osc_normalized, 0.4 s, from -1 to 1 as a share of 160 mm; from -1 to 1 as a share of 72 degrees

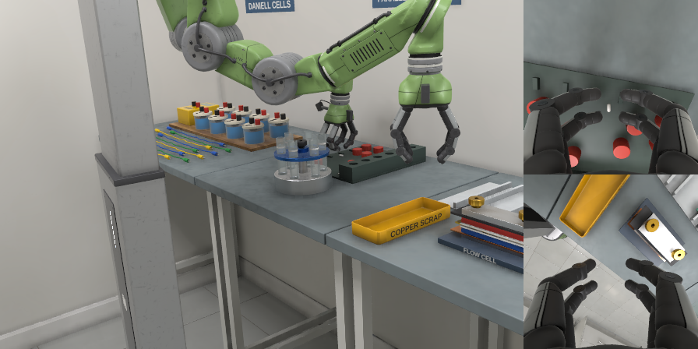R 338 -527 205, 0 0 -100, 79 -61 0, 42, tips 19 -28 146, 18 29 146, -18 29 147, -18 -29 147. L 568 193 28, -4 12 -99, 94 33 0, 23, tips 18 19 131, 18 -20 131, -18 -19 131, -18 20 131. Base. Camera -345 -1391 508, 36 89 -29, 91 -40 -8

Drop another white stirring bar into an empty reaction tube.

[0.000, 0.000, 0.000, 0.000, 0.000, 0.000, 0.33, 0.000, 0.000, 0.000, 0.000, 0.000, 0.000, 0.000, 0.000, 0.000, 0.000, 0.000, 0.000, -0.008, -0.003, -0.108, -0.002, -0.003, -0.007, 0.86, 0.000, -0.008, 0.000, 0.000, 0.028, 0.000, 0.000, 0.034, 0.000, 0.000, -0.028, 0.000, 0.000, 0.000, 0.000]
